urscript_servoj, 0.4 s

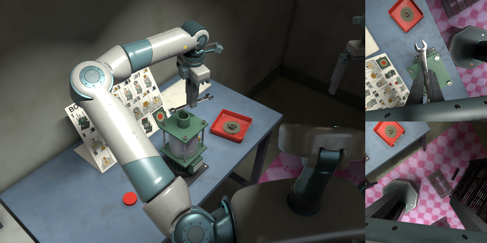R joints 147 55 -114 108 -53 104 -130, 455 -345 419, 0 0 -100, 0 -100 0, 128. L joints 128 33 -106 101 -60 90 -5, 555 162 335, 1 0 -100, -93 -38 -1, 13. Torso joints 618. Base. Camera -313 318 1088, 71 -10 -69, -14 -99 0
servoj([2.5720, 0.9652, -1.9872, 1.8773, -0.9308, 1.8204, -2.2654]) # right
rq_move(0) # right
servoj([2.2280, 0.5839, -1.8548, 1.7654, -1.0400, 1.5685, -0.0808]) # left
rq_move(230) # left
set_torso([0.618])
set_base([0.000, 0.000, 0.0000])

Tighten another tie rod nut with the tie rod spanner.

servoj([2.4428, 0.5647, -2.0110, 2.0201, -0.8914, 1.3750, 1.0175]) # left
rq_move(255) # left
set_base([0.000, 0.000, -0.0001])
